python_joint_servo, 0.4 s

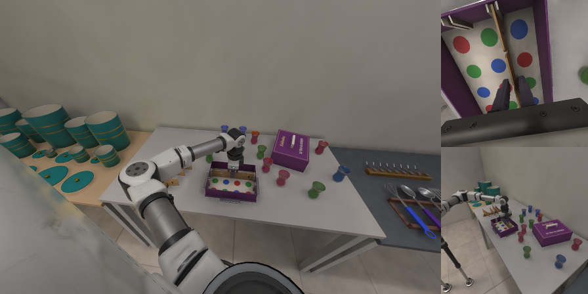R joints -78 89 95 104 92 85 -138, 689 219 45, 0 0 -100, 93 37 0, 18. Torso joints 630. Base. Camera 244 41 630, 66 37 -65, 49 -87 0
arm.servo_j([-1.355, 1.557, 1.665, 1.807, 1.610, 1.485, -2.400])
arm.gripper.move(0.018)
torso.move(0.630)
base.move(0.000, 0.000, 0.000)

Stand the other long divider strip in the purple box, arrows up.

arm.servo_j([-1.358, 1.576, 1.644, 1.810, 1.587, 1.501, -2.398])
